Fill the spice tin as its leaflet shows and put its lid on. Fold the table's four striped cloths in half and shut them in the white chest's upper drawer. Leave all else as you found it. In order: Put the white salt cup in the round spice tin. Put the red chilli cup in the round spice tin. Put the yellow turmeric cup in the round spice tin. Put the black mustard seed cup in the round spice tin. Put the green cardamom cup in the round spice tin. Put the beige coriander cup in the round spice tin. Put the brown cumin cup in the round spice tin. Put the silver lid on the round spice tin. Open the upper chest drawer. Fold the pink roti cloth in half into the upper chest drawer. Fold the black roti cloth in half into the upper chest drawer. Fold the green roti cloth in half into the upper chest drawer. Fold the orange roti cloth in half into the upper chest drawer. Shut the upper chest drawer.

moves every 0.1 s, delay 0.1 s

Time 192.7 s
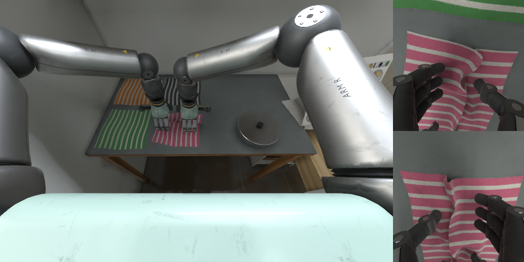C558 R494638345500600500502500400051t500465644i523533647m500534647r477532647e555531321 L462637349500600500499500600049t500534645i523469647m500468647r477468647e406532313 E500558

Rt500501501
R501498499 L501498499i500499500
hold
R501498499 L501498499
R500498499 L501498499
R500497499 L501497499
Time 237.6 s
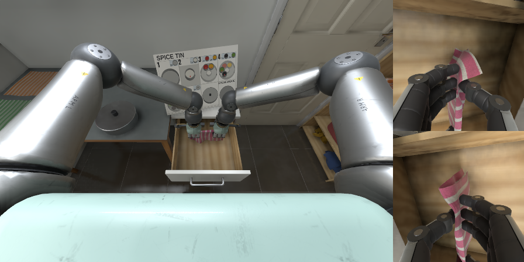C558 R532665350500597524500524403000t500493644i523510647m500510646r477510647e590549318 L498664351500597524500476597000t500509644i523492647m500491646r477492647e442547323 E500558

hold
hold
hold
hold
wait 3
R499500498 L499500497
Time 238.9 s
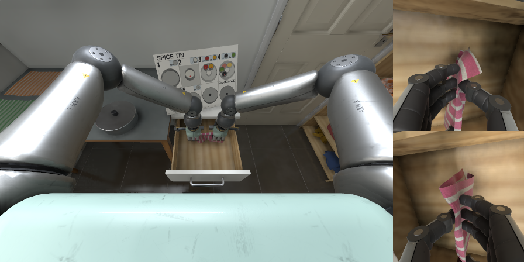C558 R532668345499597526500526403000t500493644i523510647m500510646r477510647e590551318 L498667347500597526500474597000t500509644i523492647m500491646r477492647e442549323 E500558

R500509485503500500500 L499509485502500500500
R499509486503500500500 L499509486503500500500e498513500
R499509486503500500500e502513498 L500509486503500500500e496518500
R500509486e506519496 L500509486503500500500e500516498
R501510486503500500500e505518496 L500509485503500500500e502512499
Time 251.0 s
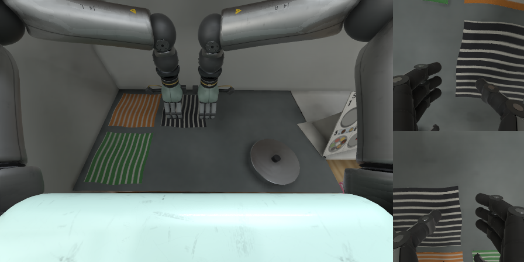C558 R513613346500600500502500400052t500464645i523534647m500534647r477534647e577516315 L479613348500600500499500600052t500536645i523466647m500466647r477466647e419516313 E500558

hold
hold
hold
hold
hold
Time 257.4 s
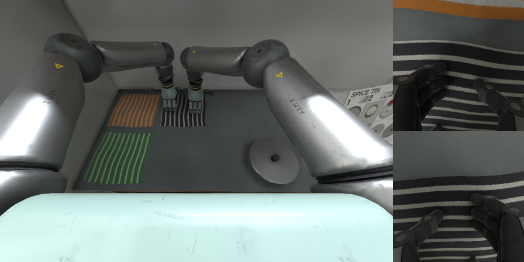C558 R500645377500600498497498400033t500475643i523524646m500525646r477526646e541544321 L466643382500600499503501600039t500532645i523475647m500476647r477476647e433542322 E500558

Rt500534486i500483495m500482495r500483495
Rt500525488i500485495m500483495r500484495
Rt500484508i500507503m500507503r500506503 Lt500493500
Rt500474511m500511504 Lt500490498i500505499m500505499r500505499
Rt500469512m500512504 Lt500478493i500511497m500511497r500511497
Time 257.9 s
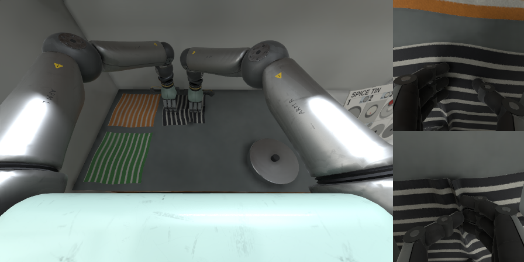C558 R500645377500600498497498400012t500488641i523517645m500517645r477517645e541544321 L466643382500600499503501600033t500529646i523478647m500478647r477478647e433542322 E500558

Rt500486504i500506502m500510503r500506502 Lt500471488i500515495m500516495r500516495
R501499499t500492502i500504501m500508502r500505501 L500499499500500500500t500480493i500511497m500511497r500511497
Ri500502500r500502500 Lt500489496i500508498m500508498r500508498
Rt500495501 Lt500495500i500506500m500505500r500506500
Rr500499500 Li500505500m500506500r500505500
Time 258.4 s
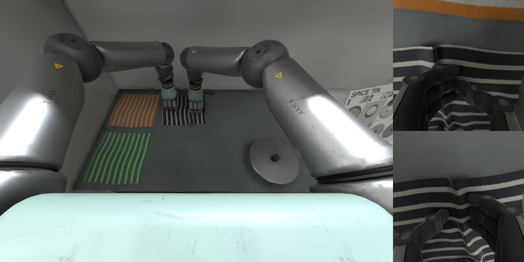C558 R500645378500600497497497400031t500476645i523523647m500525647r477523646e541544321 L466643382500600498503502600000t500505638i523493643m500491644r477494643e433542322 E500558

Lt500498500i500501500m500504499r500501500
Ri500499500m500502500 Lt500514506i500489503m500493502r500489503
Rt500497501m500501500 Lt500515506i500486504m500490502r500486504
Lt500517505i500485503m500488502r500484503
Rm500499500 Lt500512502i500490501m500490501
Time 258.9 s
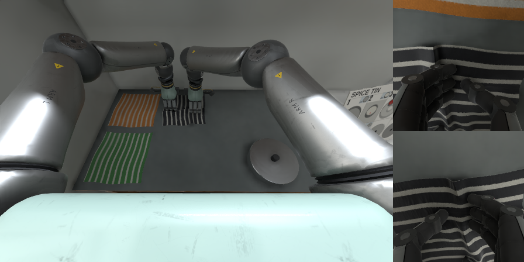C558 R500645378500600497497497400033t500475645i523522646m500525647r477522646e541544321 L466643382500600498503502600019t500519644i523482646m500482647r477482646e433542322 E500558

Rt500498501
Rm500498500 Lr500497500
Lt500505500i500495500m500495500r500495500
Rt500498501 Lt500519500i500485500m500486500r500486500
Rm500499499 Lm500486500r500486500
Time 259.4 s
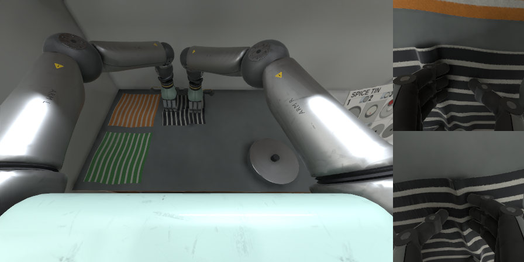C558 R500645378500600498497498400031t500475645i523522646m500524647r477522646e541544321 L466643382500600498503502600043t500531645i523470646m500471647r477471647e433542322 E500558

Rt500499501 Lt500524499i500485500m500486500r500486500
Rm500499500 Lm500491500r500489500
Lt500506500
Lt500498500i500498500r500496500
Lt500495501
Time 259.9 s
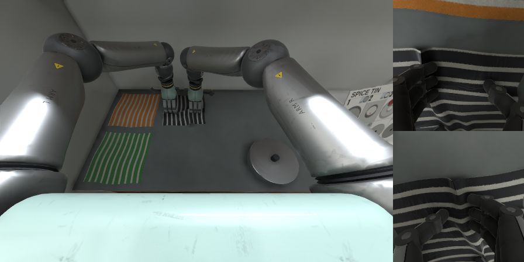C558 R500645378500600498497498400029t500476645i523522646m500523647r477522646e541544321 L466643382500600498503502600069t500546644i523459646m500460647r477460646e433542322 E500558

hold
hold
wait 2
L501499499498500500500
L500499499496500500500
R501501498 L500499500494500500500
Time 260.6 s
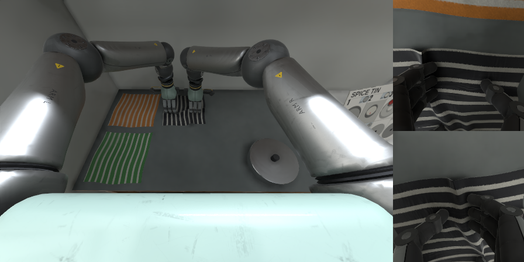C558 R500645378500600498497498400029t500476645i523522646m500523647r477522646e541544321 L466642382500600495503505600067t500544645i523459646m500459647r477460646e436542323 E500558

L500500501494500500500
Rt500499500 L500500501495500500500
L500501502496500500500
L500501504
L500502504
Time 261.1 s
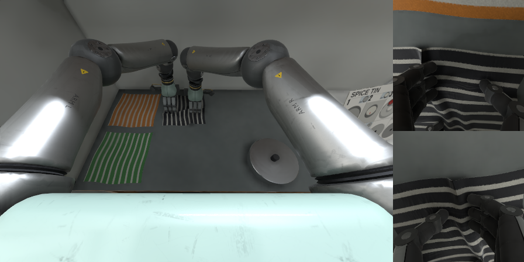C558 R500645378500600498497498400030t500475645i523522646m500523647r477522646e541544321 L466642384501599488503512599063t500540645i523459646m500459647r477460646e446546323 E500558

L500502505e521515498
L499502505e521516499
L499501505e520514499
L499500504501500500500e513511498
Rt500501500 L499499502e505505498
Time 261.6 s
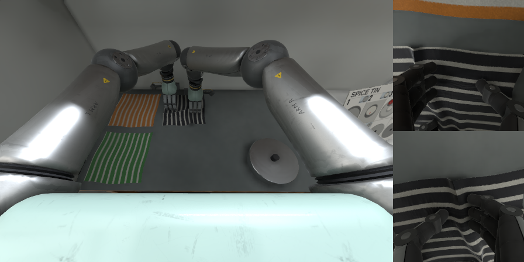C558 R500645378500600498497498400030t500475645i523522646m500523647r477522646e541544321 L466642387501599488503512599060t500537644i523459646m500459647r477460646e454551323 E500558

L498497497502500501500e491494501
L499493495503500501500
Rt500499500 L500491496503500500500
Rt500499500 L500494496502500500500
hold
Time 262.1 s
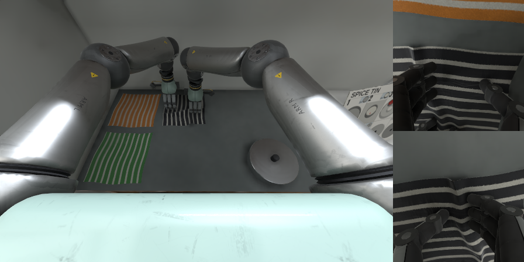C558 R500645378500600498497498400029t500476645i523522646m500522647r477522646e541544321 L466640387500600493503507600066t500542645i523459646m500459647r477460646e446546323 E500558

hold
hold
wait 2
L500499497
hold
hold
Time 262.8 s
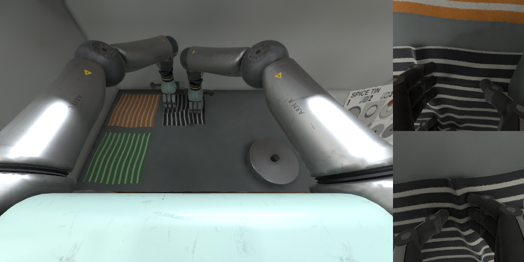C558 R500645378500600498497498400029t500476645i523522646m500522646r477522646e541544321 L466640387500600493503507600066t500542645i523459646m500459647r477460646e445545323 E500558

Rm500500499
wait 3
R501501498499500500500m500500501
R501501498498500500500t500499501
hold
Rt500499501
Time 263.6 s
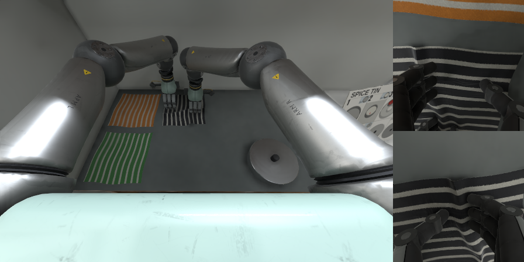C558 R500645378500600496497496400029t500476645i523522646m500522647r477522646e540545321 L466640387500600493503507600066t500542645i523459646m500459647r477460646e445545323 E500558

R501502497
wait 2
Rt500499500i500491501m500487498r500490501
Rt500519498
Ri500490500m500487497r500490500
Ri500493499m500488497r500491499
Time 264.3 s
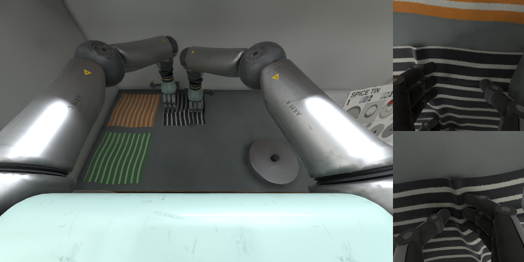C558 R500645377500600496497496400003t500489644i523513647m500510645r477517648e540545321 L466639387500600493503507600066t500542645i523459646m500459647r477460646e445545323 E500558

hold
hold
Rm500494498
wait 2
R501502500
R501501500
R501499500
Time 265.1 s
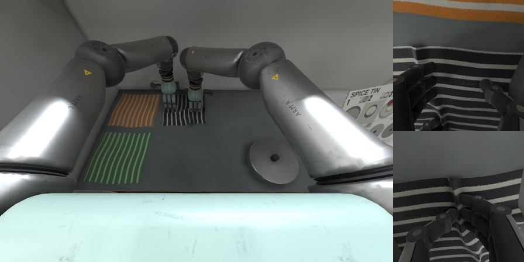C558 R500645377500600495497495400000t500491644i523510647m500508645r477513647e539545321 L466640387500600493503507600066t500542645i523459646m500459647r477460646e445545323 E500558

R501497499
R501495498
R501494498
R501493498501500500500
R501493498
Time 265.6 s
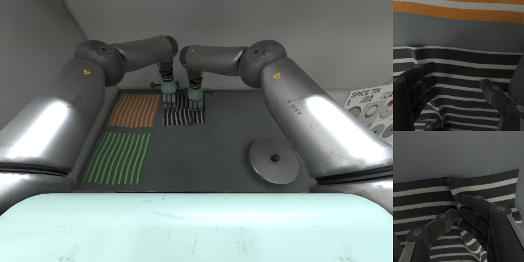C558 R500643377500600496497496400000t500491644i523510647m500508645r477510647e540543320 L466640387500600493503507600066t500542645i523459646m500459647r477460646e445545323 E500558

R502494498
R501495498
R501494498501500500500
R500494498
R501495498
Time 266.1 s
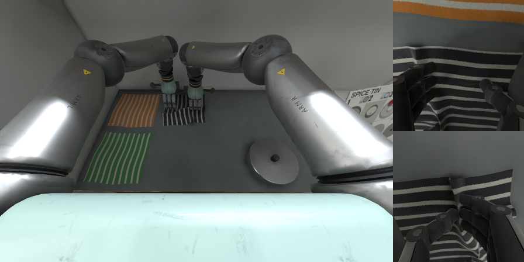C558 R500640377501600497497497400000t500491644i523510647m500508645r477510647e542541321 L466640387500600493503507600066t500542645i523459646m500459647r477460646e445545323 E500558

hold
hold
hold
L500499497501500500500t500504500i500496500m500496500r500496500
L500498496t500507500i500493500m500493500r500493500
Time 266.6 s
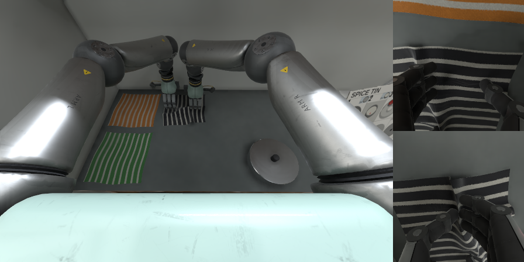C558 R500640377500600497497497400000t500491644i523510647m500508645r477510647e542541321 L466640387500600493503507600067t500543645i523459646m500459647r477459647e444545323 E500558

L499497495502500500500t500510500i500490500m500490500r500490500
L500497493502499500500t500512500i500489500m500489500r500489500
L500496493502499500500t500512500i500488500m500488500r500488500
L501495494502500500500t500513500i500488500m500488500r500488500
R501499499 L501495494502500500500t500513500i500488500m500488500r500488500
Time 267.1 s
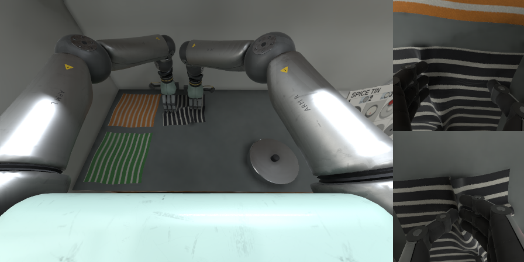C558 R500639377501600497497497400000t500491644i523510647m500508645r477510647e542541321 L466638385500600497502503600101t500560646i523441647m500441647r477441647e437542322 E500558

L500496494502499500500t500512500i500489500m500489500r500488500
L501498494502499500500t500510500i500492500m500492500
L500499495i500495500
L501499496
L501500497t500501499m500499499
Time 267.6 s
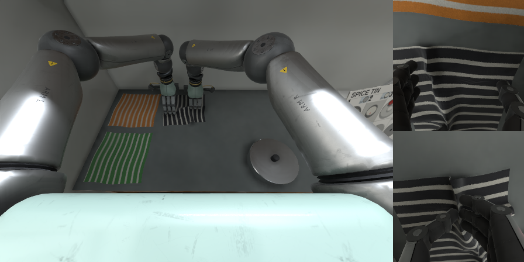C558 R500639377501600497497497400000t500491644i523510647m500508645r477510647e542541321 L466637383500600499501501600123t500571646i523430647m500431647r477431647e432540322 E500558

L501501496
hold
L500500497
L500501496
L501501496
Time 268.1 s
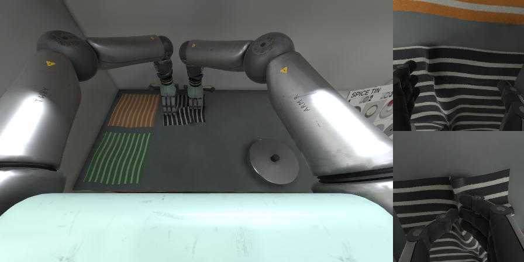C558 R500639377501600497497497400000t500491644i523510647m500508645r477510647e542541321 L466638382500600499501501600123t500571645i523430647m500430646r477431647e431541322 E500558

L501501496
L501501497
L500502497
L500504498
L500505498
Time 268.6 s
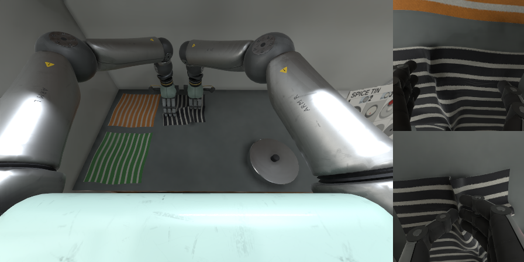C558 R500639377501600497497497400000t500491644i523510647m500508645r477510647e542541321 L466640381500600499501501600123t500571645i523430647m500430646r477431647e430541322 E500558

L500505498
R501499498 L501504499
L501504499
L501504498
L500503498
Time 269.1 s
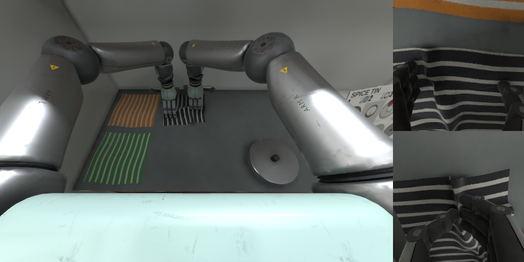C558 R500639377501600497497497400000t500491644i523510647m500508645r477510647e542541321 L466643381500600499501501600123t500571645i523430647m500430646r477431647e431543322 E500558

L500501499
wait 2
Lt500493501i500508501m500510502r500508501
hold
Lt500493501i500508501m500509501r500508501
Lt500493501i500507500m500507500r500507500
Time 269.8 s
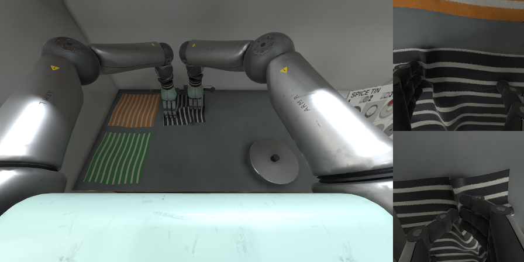C558 R500639377501600497497497400000t500491644i523510647m500508645r477510647e542541321 L466643381500600499501501600112t500568645i523437648m500438648r477437648e431543322 E500558

Lt500492501i500507500m500506500r500507500
Li500506499m500506499r500506499
Lt500492500i500506499m500506499r500506499
Lt500491500i500505499r500505499
Lt500490500
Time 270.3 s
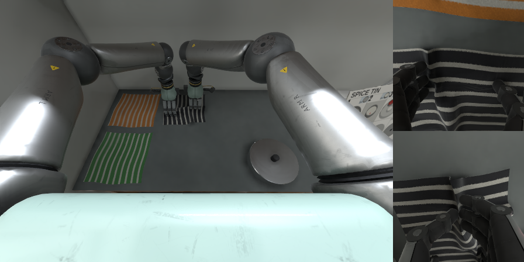C558 R500639377501600497497497400000t500491644i523510647m500508645r477510647e542541321 L466643381500600500501500600095t500561645i523447647m500448647r477448647e431543322 E500558

Li500502500
hold
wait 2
Lt500498500i500502500m500501500r500502500
Lt500494500i500505500m500505500r500506500
Lt500491500i500508500m500508500r500509500
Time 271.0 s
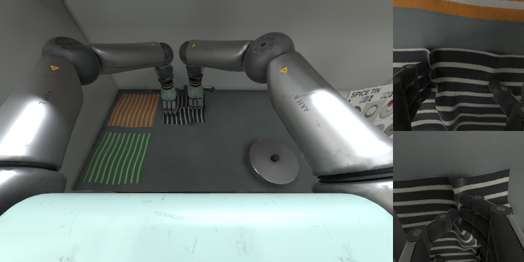C558 R500639377501600497497497400000t500491644i523510647m500508645r477510647e542541321 L466643381500600499501501600089t500556645i523450647m500450647r477451646e431543322 E500558

Lt500488500i500511500m500511500r500511500
Lt500487500i500512500m500512500r500511500
Lt500489500i500505500m500510500r500505500
Lt500490500i500505500m500505500r500505500
Lt500490500i500504500m500503500
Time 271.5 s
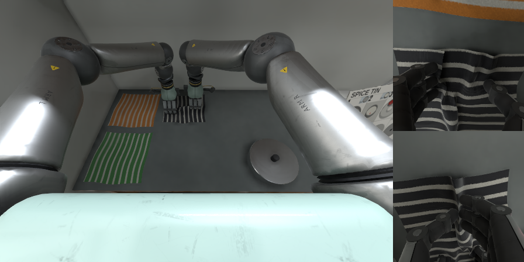C558 R500639377501600497497497400000t500491644i523510647m500508645r477510647e542541321 L466643381500600499501501600066t500546645i523462647m500463647r477462646e431543322 E500558

Lt500499500i500501500m500501500r500501500
Lt500496500i500503500m500504500r500503500
Lt500493499i500504499m500506499r500504499
hold
Lt500493500i500504500r500504500
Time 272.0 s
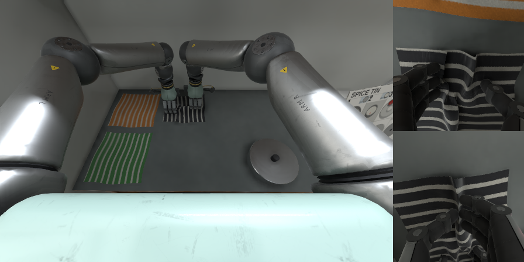C558 R500639377501600497497497400000t500491644i523510647m500508645r477510647e542541321 L466643381500600499501501600055t500541644i523467646m500468646r477467646e431543322 E500558

Lt500493500i500504500m500504500r500504500
Lr500504500
Lt500493500i500503500m500504500
Lt500495500r500503500
Lt500496500i500502500
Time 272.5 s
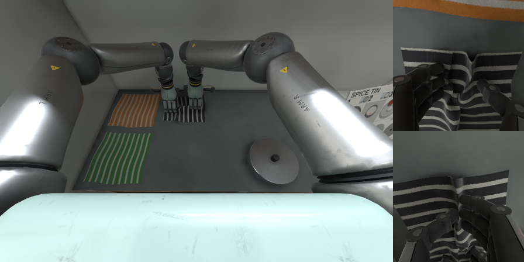C558 R500639377501600497497497400000t500491644i523510647m500508645r477510647e542541321 L466643381500600499501501600047t500537645i523471646m500473646r477472646e431543322 E500558

Lt500497500
Lt500498500
hold
Lt500499500i500500501r500499500
Lt500507503i500490503m500490503r500489503
Lt500524503i500475503m500475503r500475503
Lt500533501i500460500m500459501r500460501
Lt500535498i500464498m500465498r500469499
